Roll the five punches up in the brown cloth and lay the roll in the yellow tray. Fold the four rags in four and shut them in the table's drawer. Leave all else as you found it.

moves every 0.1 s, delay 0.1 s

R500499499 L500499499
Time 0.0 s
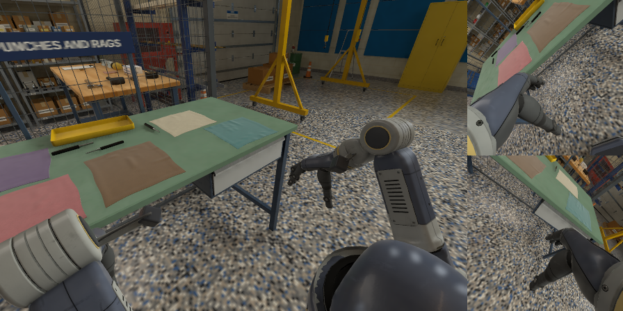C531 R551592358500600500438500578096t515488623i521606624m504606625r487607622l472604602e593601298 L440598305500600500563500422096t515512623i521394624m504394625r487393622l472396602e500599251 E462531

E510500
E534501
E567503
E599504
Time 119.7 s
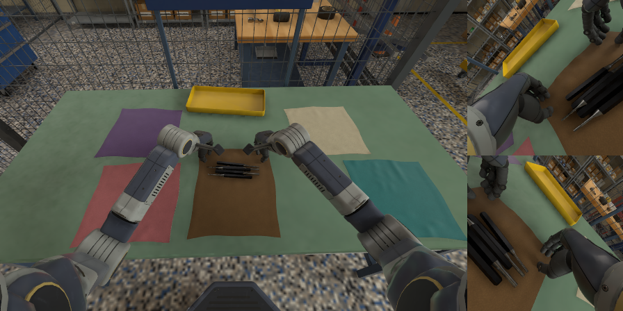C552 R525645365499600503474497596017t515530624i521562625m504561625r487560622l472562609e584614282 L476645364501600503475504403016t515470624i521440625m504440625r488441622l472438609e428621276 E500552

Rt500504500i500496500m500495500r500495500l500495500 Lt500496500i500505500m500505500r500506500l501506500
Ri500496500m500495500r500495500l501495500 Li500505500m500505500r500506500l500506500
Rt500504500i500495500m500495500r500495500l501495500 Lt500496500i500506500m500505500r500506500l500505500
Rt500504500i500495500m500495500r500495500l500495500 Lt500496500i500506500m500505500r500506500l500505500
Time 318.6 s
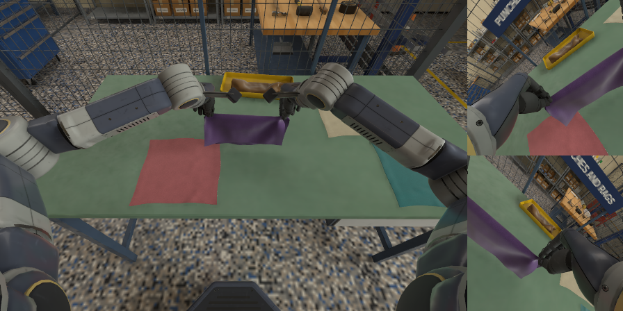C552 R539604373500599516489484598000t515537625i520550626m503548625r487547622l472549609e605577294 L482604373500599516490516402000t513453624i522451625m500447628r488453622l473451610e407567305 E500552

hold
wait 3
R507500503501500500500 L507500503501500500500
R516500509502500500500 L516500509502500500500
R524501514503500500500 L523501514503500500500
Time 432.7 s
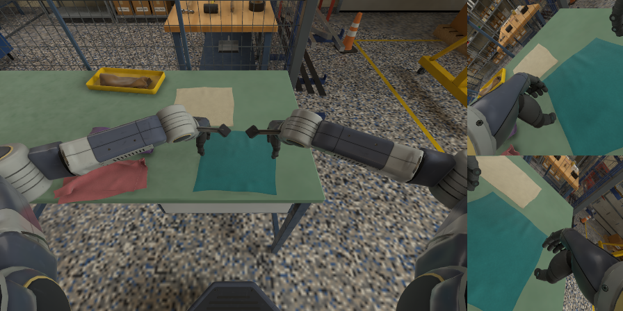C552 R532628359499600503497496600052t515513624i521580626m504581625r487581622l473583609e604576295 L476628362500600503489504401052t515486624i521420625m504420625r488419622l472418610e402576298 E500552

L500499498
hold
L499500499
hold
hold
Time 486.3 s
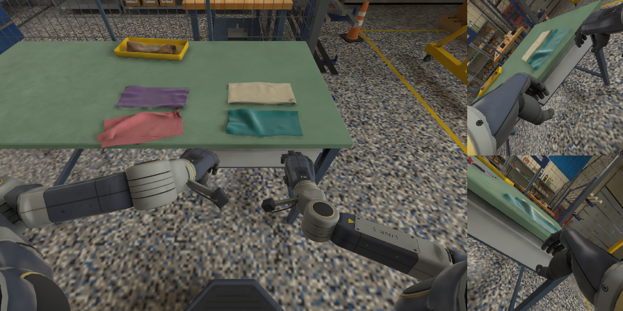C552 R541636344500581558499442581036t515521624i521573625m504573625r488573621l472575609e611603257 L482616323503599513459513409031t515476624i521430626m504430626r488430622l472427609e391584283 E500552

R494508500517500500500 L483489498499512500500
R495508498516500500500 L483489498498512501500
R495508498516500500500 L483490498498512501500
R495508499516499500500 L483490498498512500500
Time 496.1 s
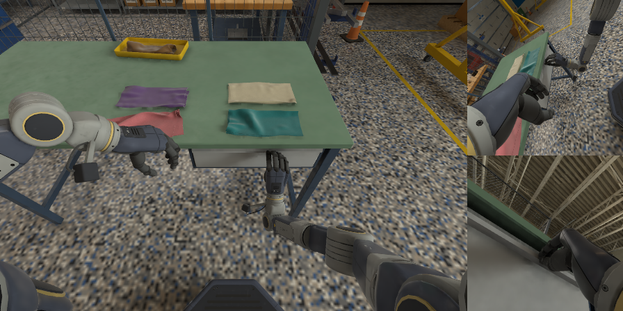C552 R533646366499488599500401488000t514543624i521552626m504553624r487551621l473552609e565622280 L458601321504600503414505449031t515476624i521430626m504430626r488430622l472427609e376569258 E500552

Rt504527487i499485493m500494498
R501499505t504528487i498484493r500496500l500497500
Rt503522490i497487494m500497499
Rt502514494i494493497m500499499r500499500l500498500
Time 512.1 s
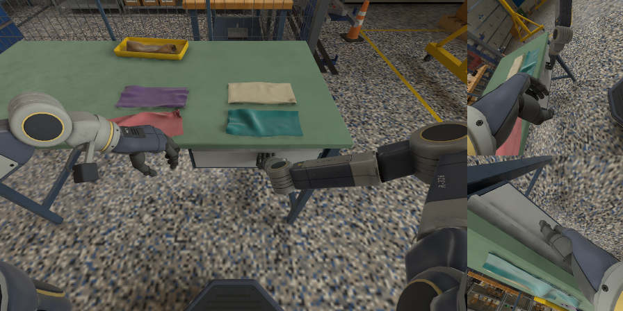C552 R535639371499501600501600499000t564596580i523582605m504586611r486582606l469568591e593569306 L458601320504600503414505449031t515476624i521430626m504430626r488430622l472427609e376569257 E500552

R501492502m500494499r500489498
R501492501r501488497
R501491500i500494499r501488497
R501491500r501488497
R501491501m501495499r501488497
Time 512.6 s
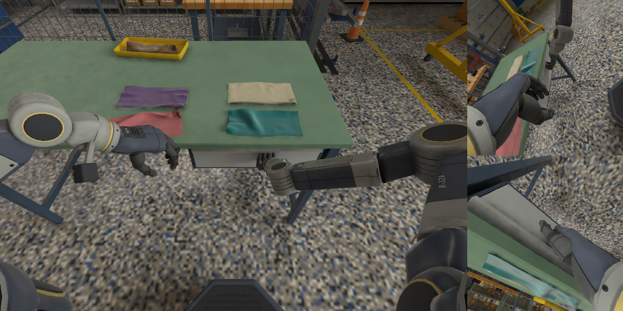C552 R535639370499501600501600499000t564596580i523576604m504587611r487573604l469568591e594569306 L458601320504600503414505449031t515476624i521430626m504430626r488430622l472427609e376569257 E500552

R501492501i500502500r500494498
R501495501i500504501r500505502
Rm500490498r500508502
Rm500489498r500507502
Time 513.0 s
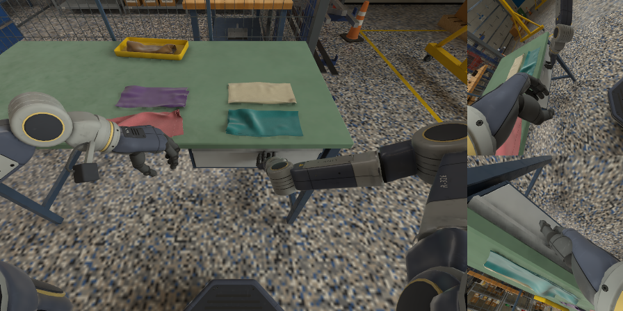C552 R535638370499501600500600499000t564596580i523580605m505588612r487576605l469568591e594569305 L458601320504600503414505449031t515476624i521430626m504430626r488430622l472427609e376569258 E500552

Rm500488497
R501496500
R501501496m500487497 L499501500499498499500
R502506491m500486497 L498503501498497497500
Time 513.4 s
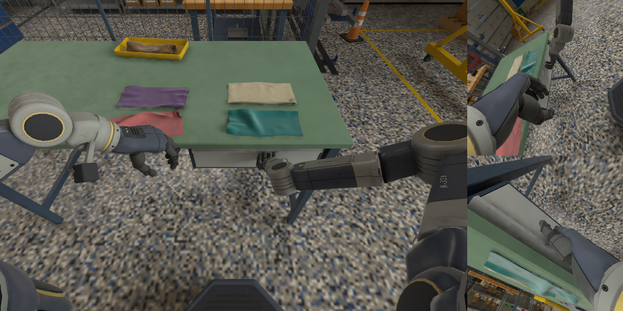C552 R535639370499500600500600500000t564596580i523580605m505585611r487578606l469568591e594570305 L458601320505600502415505448031t515476624i521430626m504430626r488430622l472427609e376569257 E500552

R503505483 L498504502497496496500
R503503475m500500501 L497505504497495495500
R504499471m500507502 L497506505496494495500
R504498468m500509502 L497507505496493494500
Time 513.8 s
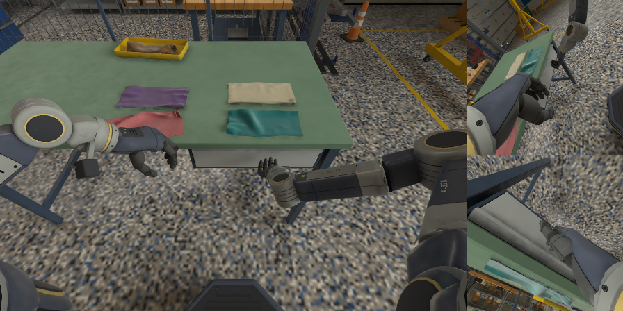C552 R537640359499500600500600500000t564596580i523580605m505580610r487578606l469568591e597572303 L457604323513599497420509440031t515476624i521430626m504430626r488430622l472427609e376573256 E500552

R504496469499502502500 L496507505495493494500
R505494473497504505500e508498494 L495508505495492493500
R504491481495507508500e508497494 L495509506494491493500
R502489489493510510500 L495509506494491492500
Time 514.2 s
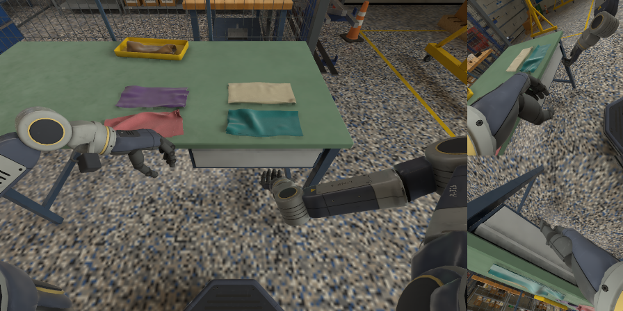C552 R538637349505505600493600496000t564596580i523580605m505584611r487578606l469568591e601572300 L455608325523597492428511431031t515476624i521430626m504430626r488430622l472427609e377578253 E500552

R503488494492512511500 L495509506494491492500
R503488494492511511500 L495510507494491492500
R503488494492511511500 L495510507494491492500
R503488494492511511500 L495510506494491492500e503509495
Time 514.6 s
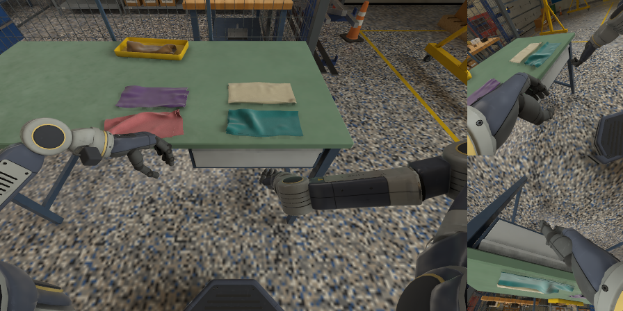C552 R540633347520519596475596486000t564596580i523580605m505584611r487578606l469568591e605570297 L453612328537592486440512421031t515476624i521430626m504430626r488430622l472427609e379584250 E500552

R503488494493512511500 L495509506494491492500
R503488494493512512500 L495510506494491492500
R503488495492511512500 L495510506494491492500
R504487495492511511500 L495510506494491492500
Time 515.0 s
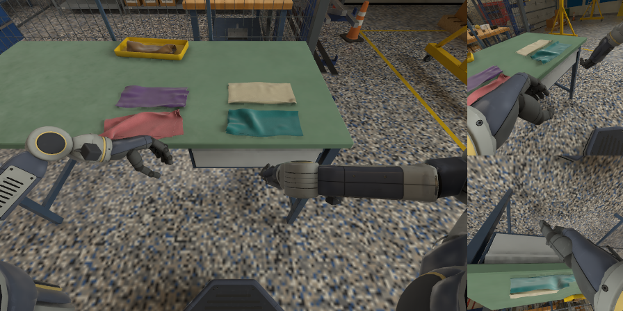C552 R542628344531535588456588481000t564596580i523580605m505584611r487578606l469568591e608570293 L452616331550585484453511413031t515476624i521430626m504430626r488430622l472427609e381589247 E500552

R504487495492511511500 L495510506494491493500
R504488495492511511500 L495510506494491492500
R504488495493511511500 L495510506494491492500
R504488495493512511500 L495510506494490492500
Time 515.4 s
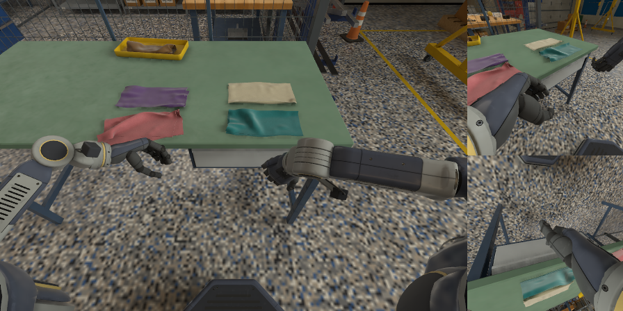C552 R544624342538551577439576480000t564596580i523580605m505584611r487578606l469568591e612570290 L450621334562577484466508406031t515476624i521430626m504430626r488430622l472427609e383594245 E500552

R504488494492512511500 L495510506494491492500e504507496
R504488494492511512500 L495511506494491492500
R505488495492511512500 L495511506494491492500
R505489495492511511500 L497511506495491492500
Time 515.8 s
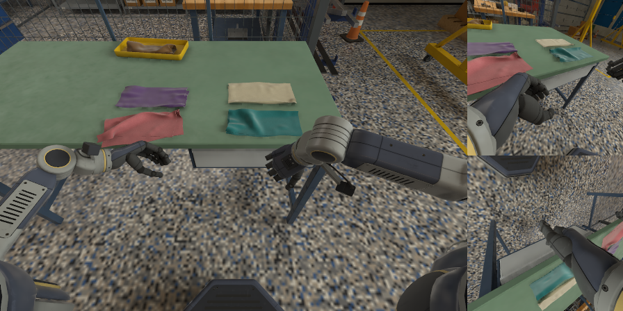C552 R545619339539567563423561483000t564596580i523580605m505584611r487578606l469568591e615571285 L448625337573567487480502402031t515476624i521430626m504430626r488430622l472427609e386598243 E500552

R505489495492511511500 L498511507498492490500
R505488496492511511500 L499511508500493489500
R505488496492512511500 L500511508501493489500
R505489495492512511500e505501491 L501512508501493488500
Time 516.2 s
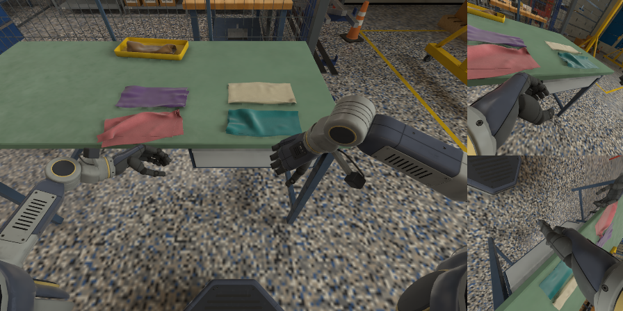C552 R547615337536581547411545490000t564596580i523580605m505584611r487578606l469568591e617573281 L448630341584554495492502400031t515476624i521430626m504430626r488430622l472427609e392606241 E500552

R505489495493511511500 L501512508501493488500
R505488495493511511500 L501512508501493489500
R505489495492511511500 L500512508501493489500
R506489495492511511500 L500512508501493488500
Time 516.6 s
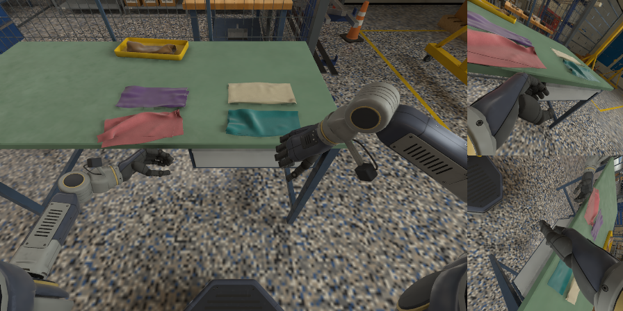C552 R549611334528591531404529502000t564596580i523580605m505584611r487578606l469568591e619575276 L448635346592538505503504400031t515476624i521430626m504430626r488430622l472427609e401615240 E500552

R506489495492511511500 L501512508500493488500
R506489495492511511500 L502512508500493489500e518513502
R505490495492511511500 L501512508501493489500e518512502
R505491495493510510500 L501511507501493490500
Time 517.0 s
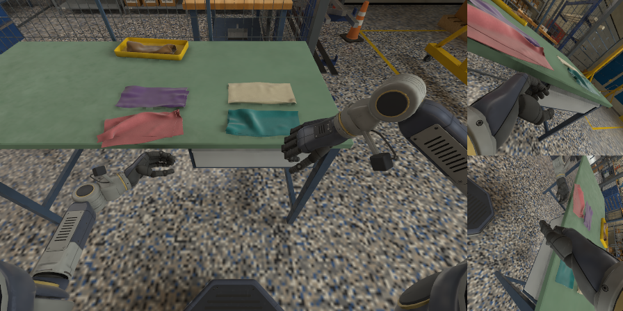C552 R551606332516597516402513515000t564596580i523580605m505584611r487578606l469568591e620578272 L448640350597521515514503401031t515476624i521430626m504430626r488430622l472427609e410621240 E500552

R504491495494509509500 L502510506500494491500
R504492496494508508500 L501509506500495491500
R504493496495507507500 L501507506501495492500
R504494496495507506500 L501506505501496493500
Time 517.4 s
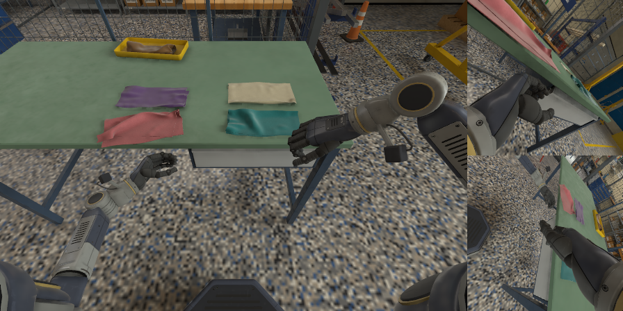C552 R553602330504600505404502528000t564596580i523580605m505584611r487578606l469568591e621580268 L449644354597506524524502403031t515476624i521430626m504430626r488430622l472427609e417625242 E500552

R503494497496506506500 L501506504500496494500
R502495498497505505500 L500505503500497495500
R501497498e501498498 L500503501500498497500
hold
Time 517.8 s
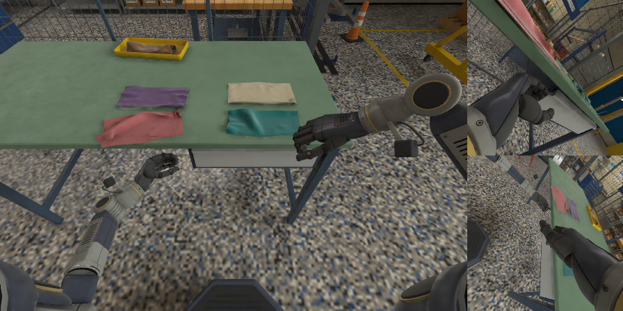C552 R553601329498600501406498534000t564596580i523580605m505584611r487578606l469568591e621581266 L449645355596500527527500404031t515476624i521430626m504430626r488430622l472427609e420627243 E500552

R499500499500500500500
hold
R500499499
hold
Lt504498500i500496500m500499500
Lt528485497i501478500m500488503r500495501l500499500
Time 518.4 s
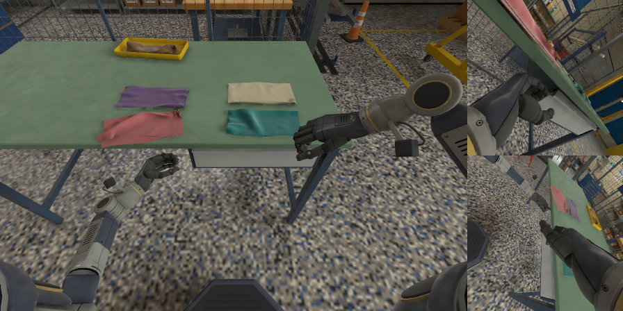C552 R553601329498600501406498534000t564596580i523580605m505584611r487578606l469568591e621581266 L449645355596500527527500404032t518475624i521427626m504429626r488430622l472427609e420627243 E500552

Lt547465485i504450489m500457501r498476502l497491499
Lt546447469i505440477m500440492r497454496l494478496
Lt520440457i504455476m501439478r496443483l490462485
Lt494450461i502479485m501459476r497452476l492464481
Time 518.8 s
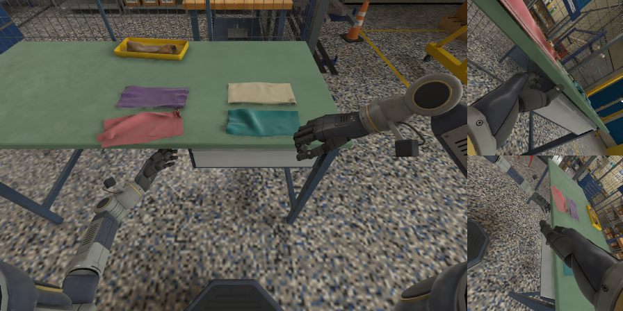C552 R553601329498600501406498534000t564596580i523580605m505584611r487578606l469568591e621581266 L449645355596500527527500404042t571425596i526367607m504369620r485384619l466405605e420627243 E500552

Lt486471478i501491491l495476484
Lt488486491i499499500m500493495r499490491
Lt488498501i494521517m499516511r500506505l499499499
Lt484514510i490555528m499571519r502544520l501518511
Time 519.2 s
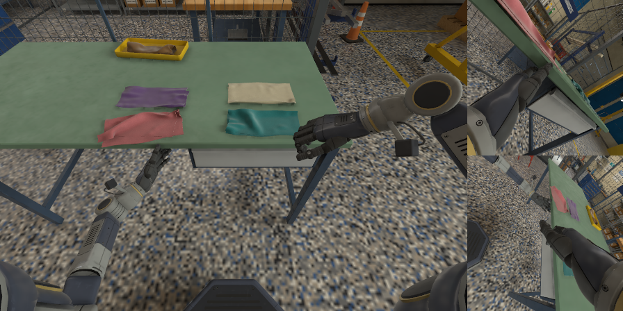C552 R553601329498600501406498534000t564596580i523580605m505584611r487578606l469568591e621581267 L449645355596500528528502404027t568407581i522372612m504360614r483363605l461382590e421627243 E500552

Lt473528510i493579522m501601487r505588503l510560510
Lt463539501i497568507m503582459r506588464l515576481
Lt470536493m502537456r506555449l513556460
R500499497 Lt480524493i501515497l508521462
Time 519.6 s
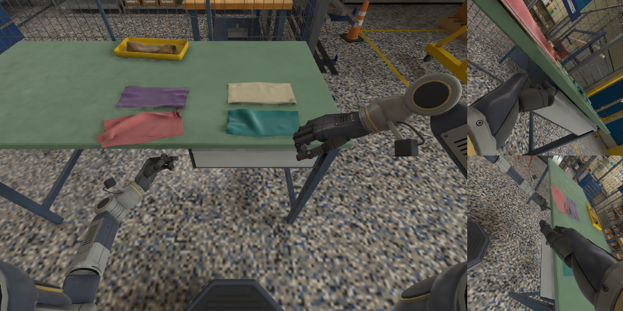C552 R553601329498600501406498534000t564596580i523580605m505584611r487578606l469568591e621581265 L449646355596500528528500404000t532444585i517447626m506455584r489458581l474459578e421627243 E500552

Lt492510496i500505498m500502493r501502489l504502483
Lt497503498i500504499m500501495r500500495l501500495
L501500501t497502498i500502500r500499496l501500498
L502500503500499500500i500501500l500500499
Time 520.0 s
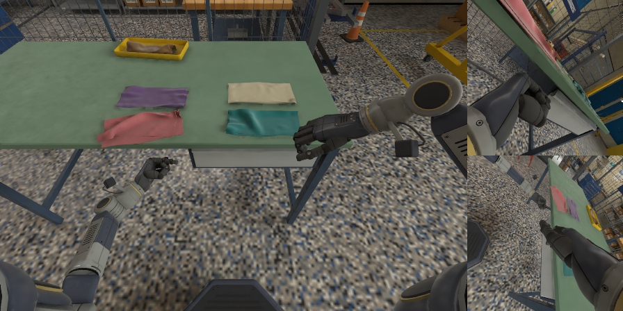C552 R553601329498600501406498534000t564596580i523580605m505584611r487578606l469568591e621581266 L450646356596500527527500404000t522455581i517451625m506457574r490460567l478461560e420627243 E500552

L503500505500497500500t499501499
L505499507501497500500t500501500
L506499508501497500500
L506500509500496500500
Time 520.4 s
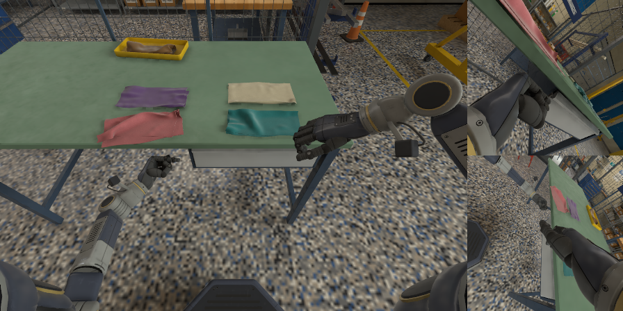C552 R553601329498600501406498534000t564596580i523580605m505584611r487578606l469568591e621581266 L451646359595500531531500405000t521456580i517452624m506457574r490459566l478461560e422627245 E500552

L506500509500496500500
L506500509500496500500
L506500509500496500500t500499500
L506500509500496500500
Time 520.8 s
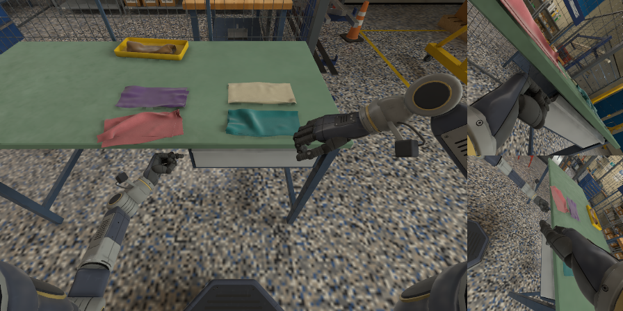C552 R553601329498600501406498534000t564596580i523580605m505584611r487578606l469568591e621581266 L454646364593500537537500407000t521456580i517452624m506457574r490459566l478461560e424628246 E500552

L507500508
L507499508
L507499507
L506499506
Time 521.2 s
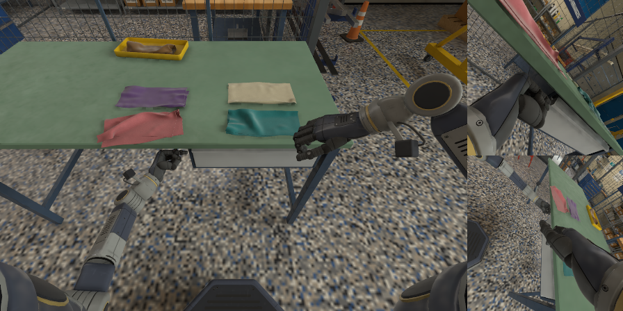C552 R553601329498600501406498534000t564596580i523580605m505584611r487578606l469568591e621581265 L458646368592500538538500408000t521456580i517452624m506457574r490459566l478461560e424628249 E500552

L503500503
L501499501
hold
hold
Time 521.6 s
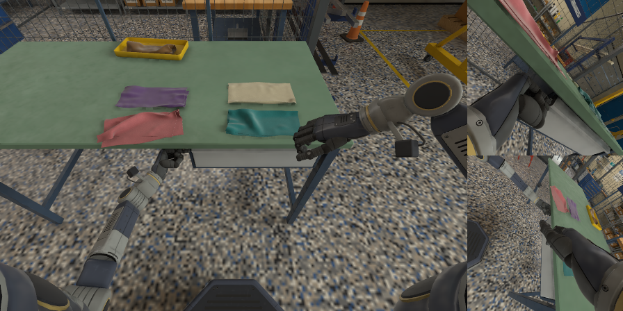C552 R553601329498600501406498534000t564596580i523580605m505584611r487578606l469568591e621581265 L458646369592500538538500408000t521456580i517452624m506457574r490459566l478461560e424628250 E500552

hold
hold
hold
L499499499
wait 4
L502499499
L503499499e498499500
L504500499e498499500
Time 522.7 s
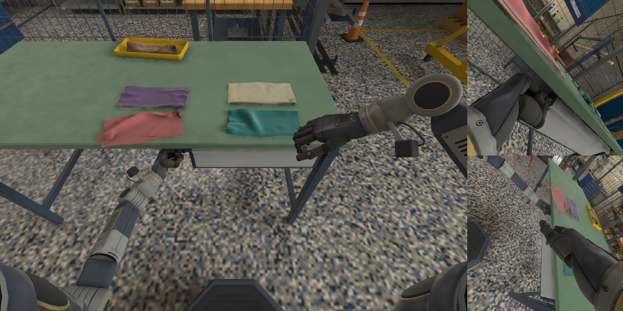C552 R553601329498600501406498534000t564596580i523580605m505584611r487578606l469568591e621581265 L459646369592500538538500408000t521456580i517452624m506457574r490459566l478461560e424628250 E500552

L503500499
L504500499
L504499499
L505499499
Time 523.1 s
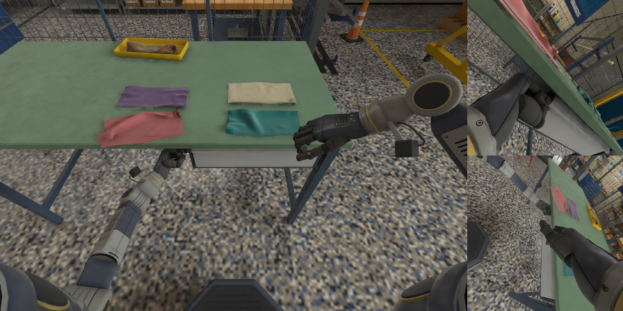C552 R553601329498600501406498534000t564596580i523580605m505584611r487578606l469568591e621581265 L460646369592500539539500408000t521456580i517452624m506457574r490459566l478461560e425628250 E500552

L506499499
L508499499
L509499499i500499500
L510499499
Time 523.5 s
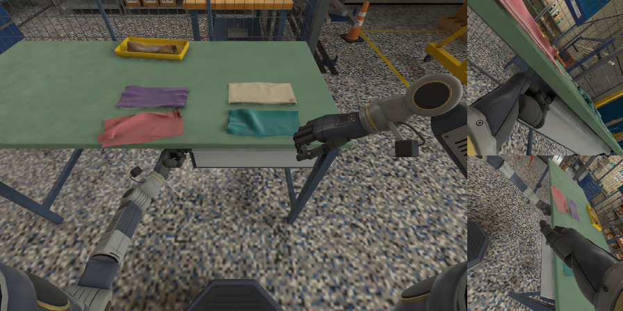C552 R553601329498600501406498534000t564596580i523580605m505584611r487578606l469568591e622581266 L461646369592500540540500408000t521456580i517454624m506457574r490459566l478461560e425628250 E500552

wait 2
L508499498
L506499498
L504499499i499497501
L502499499
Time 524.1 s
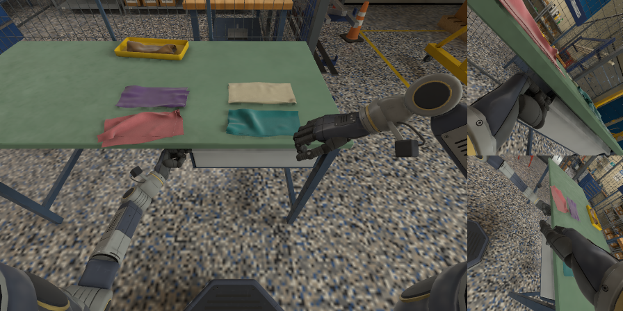C552 R553601329498600501406498534000t564596580i523580605m505584611r487578606l469568591e621581266 L460646369592500539539500408000t521456580i518454624m506457574r490459566l478461560e425628251 E500552

L500499499
L498499500i499496501
L499499502
L501499503
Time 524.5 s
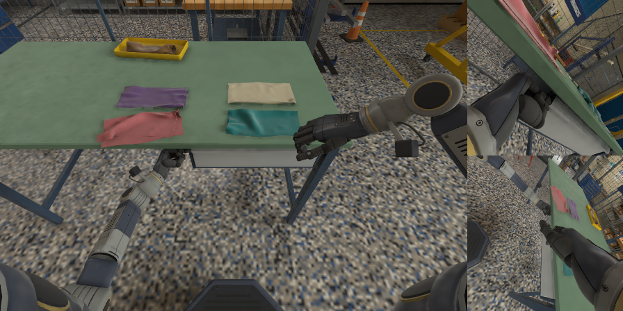C552 R553601329498600501406498534000t564596580i523580605m505584611r487578606l469568591e621581266 L459646370592500538538500408000t521456580i517454624m506457574r490459566l478461560e424627251 E500552

L503499502
L506500501i499496501
L508500500
L510500499i499492502
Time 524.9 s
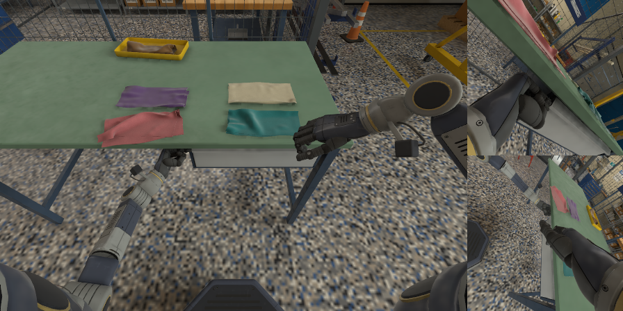C552 R553601329498600501406498534000t564596580i523580605m505584611r487578606l469568591e621581266 L460646371592500539539500408000t521456580i518456623m506457574r490459566l478461560e425628252 E500552

L512500499
L514500499i498491503
L515499500i498490503
L517499500
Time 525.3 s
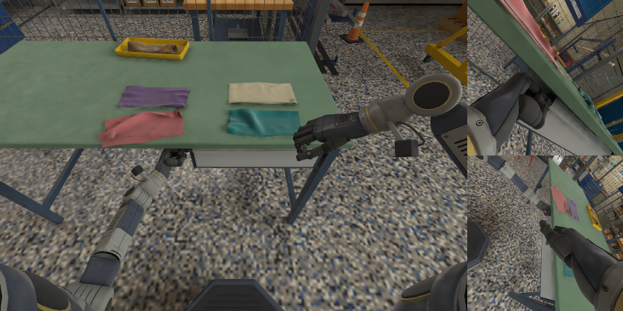C552 R553601329498600501406498534000t564596580i523580605m505584611r487578606l469568591e622581266 L461646371592500540540500408000t521456580i518456623m506457574r490459566l478461560e426628252 E500552

Li498491503
hold
hold
L518499498i498488503
L518499496i498487504
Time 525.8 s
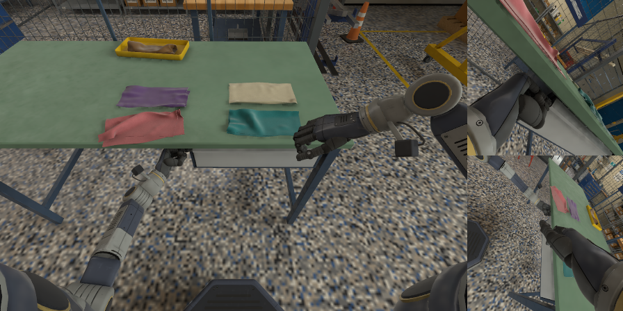C552 R553601329498600501406498534000t564596580i523580605m505584611r487578606l469568591e622581266 L461646371591500541541500409000t521456580i518456623m506457574r490459566l478461560e427628252 E500552

L518499496i498489503
L518500496i498489503
L518500496
L518500495i498489503
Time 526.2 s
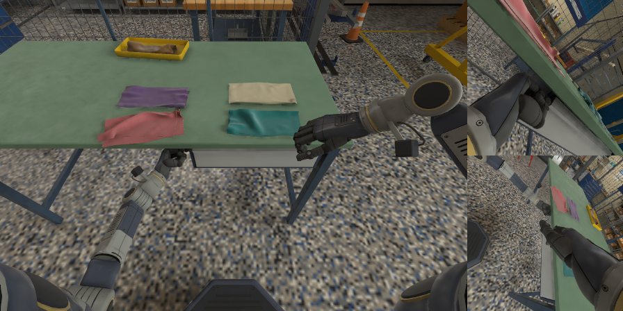C552 R553601329498600501406498534000t564596580i523580605m505584611r487578606l469568591e622581266 L461646370591500541541500409000t521455580i517451624m506457574r490459566l478461560e427628250 E500552

L518500495i498491503
L518500496
hold
Li499494502
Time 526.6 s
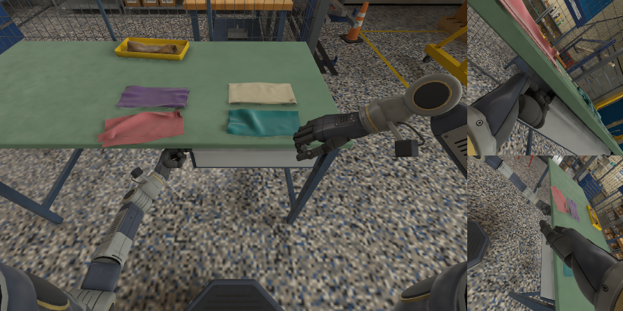C552 R553601329498600501406498534000t564596580i523580605m505584611r487578606l469568591e622581266 L461646369591500541541500409000t521455580i517449625m506457574r490459566l478461560e428629249 E500552

hold
hold
L517501497i499494501
L517501496i499495501e499500500
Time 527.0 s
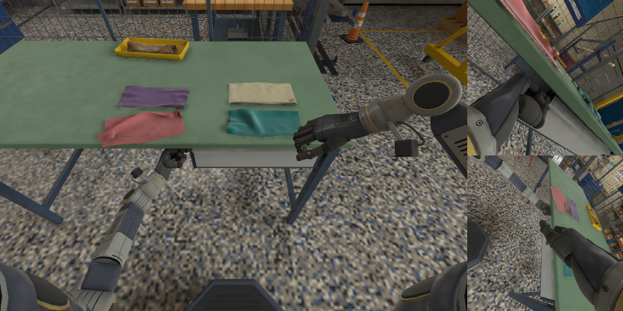C552 R553601329498600501406498534000t564596580i523580605m505584611r487578606l469568591e622581266 L461646369591500541541500409000t521455580i517448626m506457574r490459566l478461560e428629249 E500552

L517501496e499500500
L517501495i500498501e501500499
L517501495i500499500
L517501495
